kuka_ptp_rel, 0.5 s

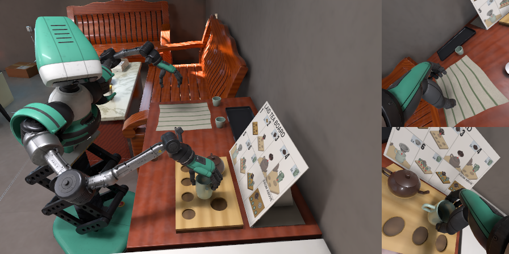R joints 83 36 -52 80 55 -75 21, 692 -183 110, -1 2 -100, 98 22 0, 57, tips 15 9 124, 22 82 126, 4 81 125, -12 75 122, -28 77 109. L joints 97 111 -57 135 87 -78 40, 396 390 212, 0 0 -100, -97 -23 0, 74, tips 15 -2 124, 21 -91 125, 3 -91 125, -12 -92 122, -27 -91 108. Torso joints 152. Base. Camera 833 -862 803, -22 81 -55, 97 23 -4

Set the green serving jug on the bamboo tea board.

R: PTP_REL {A1 3.84, A2 -7.35, A3 -0.39, A4 -16.64, A5 -2.80, A6 3.74, A7 -2.72}
R: GRIP(42.8)
R: SET_middle({middle_x 0.5, middle_y 1.4, middle_z -0.3})
